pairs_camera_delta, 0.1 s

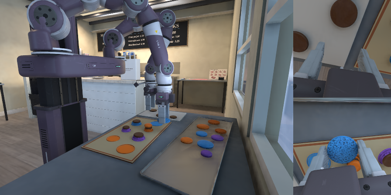R 78 95 694, 2 98 17, -37 17 -92, 55. L 23 55 923, 0 99 17, -36 16 -92, 64. Base. Camera 285, 0 -98 -18

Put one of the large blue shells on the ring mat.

R: position x=-13 y=-9 z=+51 rotation rx=+0.7 ry=+0.0 rz=+0.1 grip=-1 | L: position x=+14 y=-4 z=+53 rotation rx=+0.7 ry=+0.0 rz=-0.2 | base forward=+0 left=+0 turn_left=+0.0
